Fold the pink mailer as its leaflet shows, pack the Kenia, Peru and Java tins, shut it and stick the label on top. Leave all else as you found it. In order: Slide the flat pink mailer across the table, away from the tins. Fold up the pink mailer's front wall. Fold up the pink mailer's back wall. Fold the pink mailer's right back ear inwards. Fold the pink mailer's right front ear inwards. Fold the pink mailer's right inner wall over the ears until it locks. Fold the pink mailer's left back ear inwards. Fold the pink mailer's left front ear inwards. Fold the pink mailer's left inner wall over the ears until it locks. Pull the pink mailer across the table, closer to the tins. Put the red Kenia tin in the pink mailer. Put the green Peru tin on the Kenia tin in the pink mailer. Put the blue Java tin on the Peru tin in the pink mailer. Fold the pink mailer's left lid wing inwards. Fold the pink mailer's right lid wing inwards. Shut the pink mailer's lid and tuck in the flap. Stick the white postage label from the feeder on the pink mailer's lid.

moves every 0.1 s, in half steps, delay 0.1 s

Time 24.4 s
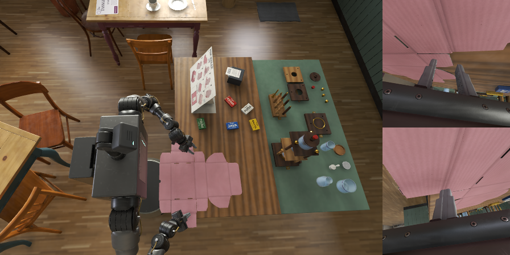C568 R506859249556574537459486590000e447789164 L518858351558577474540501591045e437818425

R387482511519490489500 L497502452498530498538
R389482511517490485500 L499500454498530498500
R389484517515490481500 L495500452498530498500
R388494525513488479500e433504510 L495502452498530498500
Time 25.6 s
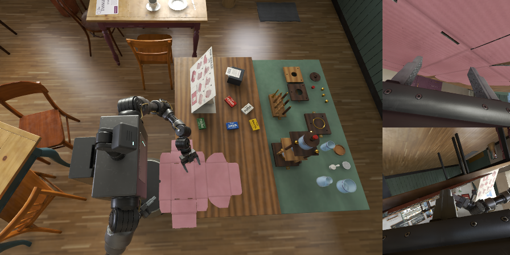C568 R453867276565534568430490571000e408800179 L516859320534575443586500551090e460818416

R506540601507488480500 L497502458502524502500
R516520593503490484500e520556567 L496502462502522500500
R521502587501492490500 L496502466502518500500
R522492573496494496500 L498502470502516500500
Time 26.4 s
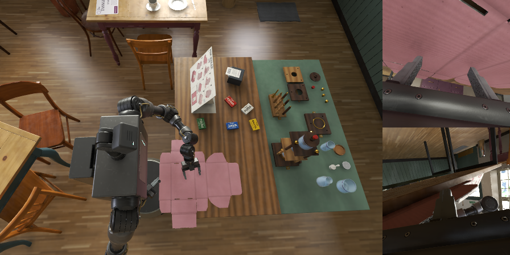C568 R458872306562524575423500563000e411819202 L515860307519577439596500529090e473817405

hold
hold
R518494503 L504516502
R532484504 L508528506
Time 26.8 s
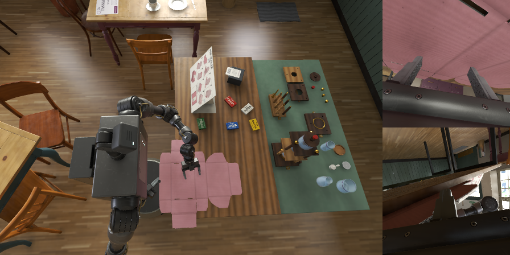C568 R458871307561524575423500563000e412819202 L515860308519577439596499529090e473818405

R526466504 L506530506
R506448502498498500500 L504522502
R506434502494498504500 L500518500
R520428501489500509500
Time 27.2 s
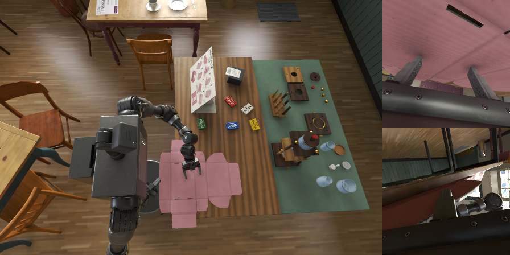C568 R461864307561526575422501563000e413818200 L516863308519576438596500529090e472818405

R544432503485500515500
R560440504481500517500e532508498
R576458505479500517500
R584476505481500515500
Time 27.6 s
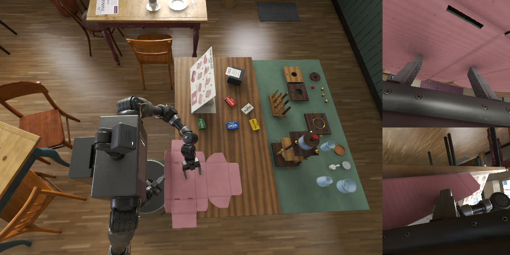C568 R471851307557543570422500563000e418818197 L516863308518576437596501529090e472818406

R582498505485500511500
R574514505487500509500
R560524504490502507500
R548526503492502505500
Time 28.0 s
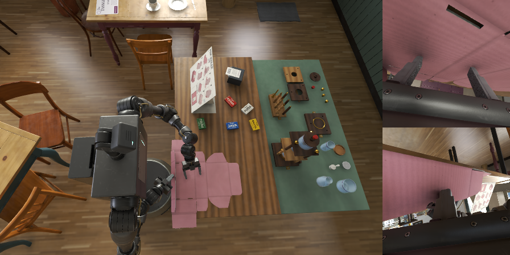C568 R483852308553553566422500562000e428822200 L516863308519576437596500529090e472818406

R536524502494502504500
R526522500
R520516499498502502500
hold
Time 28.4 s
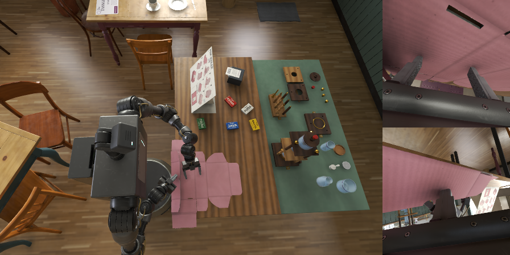C568 R487855308552557564422500563000e434823201 L516863308519576437596500529090e472818406

hold
hold
hold
hold
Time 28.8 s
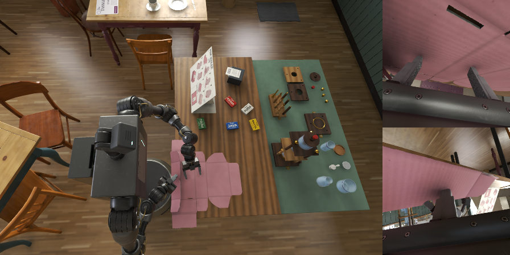C568 R488856309551558564422499563000e435823201 L516863308519576437596500529090e472818405

hold
hold
hold
hold
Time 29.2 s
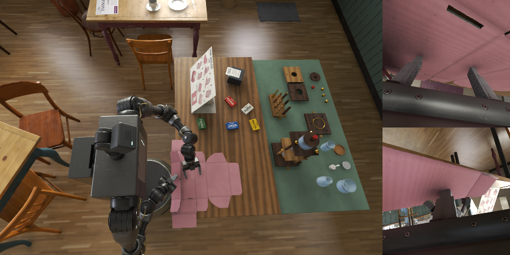C568 R488856309551558564422499563000e435823201 L516863308519576437596500529090e472818405

hold
hold
hold
R508504497498500498500
R487482485498492500500
